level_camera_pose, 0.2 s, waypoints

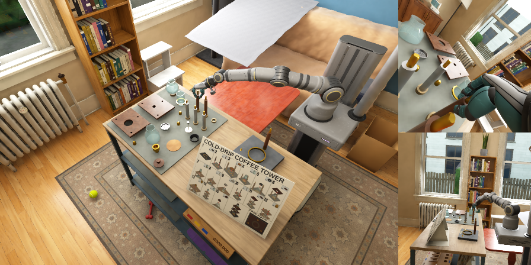R -21 930 1107, -15 99 6, -93 -16 33, 13, tips 13 24 104, 17 48 105, 3 51 105. Base. Camera 1063, -1 75 66, 100 1 0
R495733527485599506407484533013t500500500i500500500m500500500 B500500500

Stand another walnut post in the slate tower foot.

R495729527485599505407485533000t501513497i500491497m501496498
